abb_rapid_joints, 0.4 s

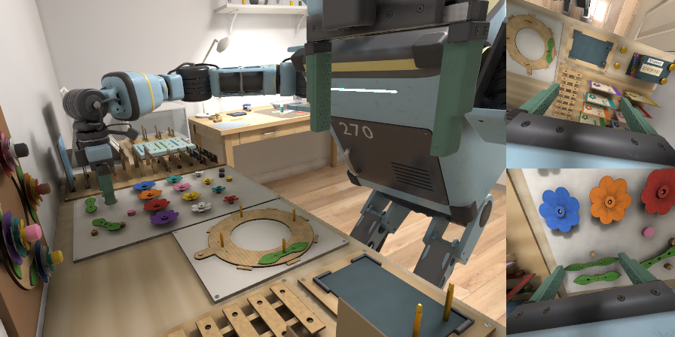R joints 125 38 -97 60 -85 86 -157, 653 -342 28, 1 1 -100, 1 100 1, 99. L joints 155 48 -99 99 -66 102 -128, 489 263 240, 0 0 -100, 0 100 0, 110. Torso joints 338. Base. Camera 712 424 298, -50 -80 -33, -83 55 -7
T_ROB_R: MoveAbsJ [124.5,37.7,-97.2,60.3,-85.2,85.8,-157.2], vmax, fine, tool0;
T_ROB_R: g_MoveTo 99.0;
T_ROB_L: MoveAbsJ [154.6,48.1,-98.9,99.1,-65.9,102.0,-128.2], vmax, fine, tool0;
T_ROB_L: g_MoveTo 110.0;
Set_torso [338.2];
Set_base [0.0,0.0,0.0];

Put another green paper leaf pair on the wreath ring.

T_ROB_R: MoveAbsJ [123.5,35.4,-97.1,56.8,-85.3,85.3,-158.4], vmax, fine, tool0;
T_ROB_R: g_MoveTo 96.9;
Set_base [-0.1,-0.2,0.0];
